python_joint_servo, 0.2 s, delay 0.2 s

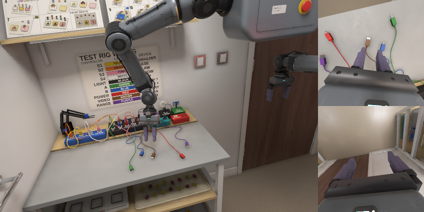R joints -46 -7 7 132 -10 -86 0, 175 -260 961, 0 0 -100, 0 100 0, 94. L joints 36 75 -97 98 -54 -21 89, 126 496 884, -35 14 -93, 38 93 0, 33. Torso joints 721. Base. Camera -687 553 1431, 90 -13 -41, -19 -98 -10
right.servo_j([-0.795, -0.116, 0.131, 2.303, -0.174, -1.500, -0.001])
right.gripper.move(0.094)
left.servo_j([0.620, 1.306, -1.692, 1.712, -0.949, -0.366, 1.559])
left.gripper.move(0.033)
torso.move(0.721)
base.move(0.000, 0.000, 0.000)

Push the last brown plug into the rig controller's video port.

right.servo_j([-0.795, -0.117, 0.131, 2.303, -0.174, -1.500, -0.001])
left.servo_j([0.607, 1.111, -1.722, 1.538, -1.151, -0.383, 1.626])
